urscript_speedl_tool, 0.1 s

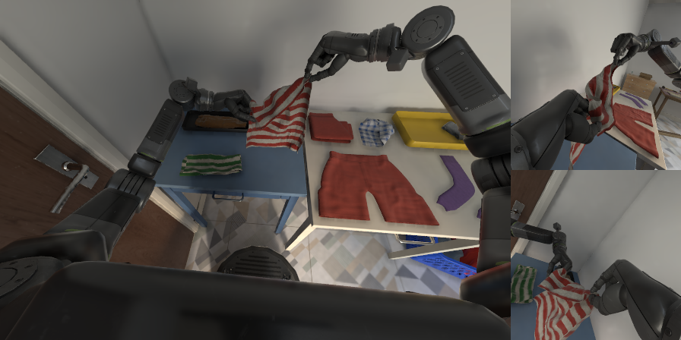R 148 251 468, -45 86 23, -74 -50 44, 0, tips 14 38 123, 17 52 124, 7 45 62, -11 43 55, -22 42 51. L -6 372 440, 71 55 -44, -65 28 -71, 0, tips 14 -44 122, 17 -53 124, 7 -45 62, -10 -43 56, -22 -42 51. Base. Head 5 55. Camera 1373, 0 84 54, 100 0 0

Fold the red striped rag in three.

speedl(in_tool([0.000, 0.000, 0.000, 0.00, 0.00, 0.00]), a=5) # right
rq_move(255) # right
set_thumb([0.000, 0.000, 0.000]) # right
set_index([0.000, 0.000, 0.000]) # right
set_middle([0.000, 0.000, 0.000]) # right
set_ring([0.000, 0.000, 0.000]) # right
set_little([0.000, 0.000, 0.000]) # right
speedl(in_tool([0.000, 0.000, 0.000, 0.00, 0.00, 0.00]), a=5) # left
rq_move(255) # left
set_thumb([0.000, 0.000, 0.000]) # left
set_index([0.000, 0.000, 0.000]) # left
set_middle([0.000, 0.000, 0.000]) # left
set_ring([0.000, 0.000, 0.000]) # left
set_little([0.000, 0.000, 0.000]) # left
set_base([0.000, 0.000, 0.00])
set_head([0.00, 0.00])
